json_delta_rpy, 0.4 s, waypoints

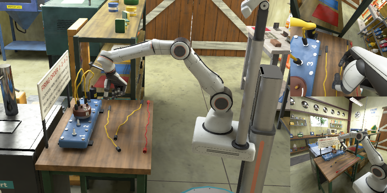R 705 -34 146, 9 27 -96, -30 -91 -28, 16, tips 24 40 154, 25 93 157, 8 62 105, -14 57 94, -31 55 85. Base. Camera 121 1640 1007, 20 -88 -43, -97 -23 2

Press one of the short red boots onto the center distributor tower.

{"arm": {"position": {"x": -119.2, "y": 90.3, "z": -17.6}, "rotation": {"roll": 9.3, "pitch": 20.1, "yaw": -17.5}, "thumb": {"thumb_x": -0.1, "thumb_y": 0.1, "thumb_z": 0.0}, "index": {"index_x": 0.0, "index_y": -0.2, "index_z": 0.0}, "middle": {"middle_x": 0.0, "middle_y": 0.3, "middle_z": 0.2}, "ring": {"ring_x": -0.1, "ring_y": 0.4, "ring_z": -0.4}, "little": {"little_x": 0.3, "little_y": 0.1, "little_z": -0.1}}}
